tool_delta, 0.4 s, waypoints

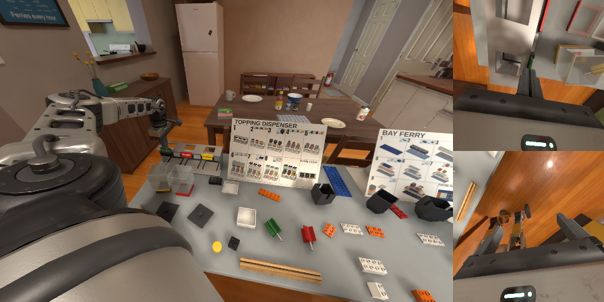R 347 320 -108, 0 100 0, 71 0 -71, 110. L -295 433 587, -4 100 0, -16 -1 -99, 2. Base. Head 45 38. Camera 580, 0 61 79, 100 0 0

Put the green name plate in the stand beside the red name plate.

R500500500 L500501512501503500498 B500500500
